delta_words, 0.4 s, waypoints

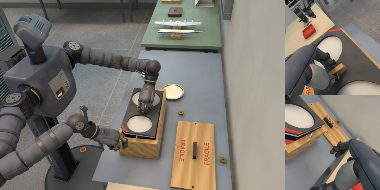R -185 838 636, 1 100 1, 99 -1 15, 76, tips 15 1 124, 24 92 126, 6 92 126, -10 40 66, -21 39 59. L -61 880 908, -12 99 -3, 28 6 96, 5, tips 16 -36 124, 22 -57 125, 6 -55 124, -10 -42 57, -21 -38 54. Base. Camera 1054, -5 66 75, 100 7 0

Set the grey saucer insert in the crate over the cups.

R right 0 open 1t500500500i500500500m500500500r500500500l500500500 L right 4 down 8 away 3 close 5t505459476i498522490m499519489r500500499l501500500 B500500500
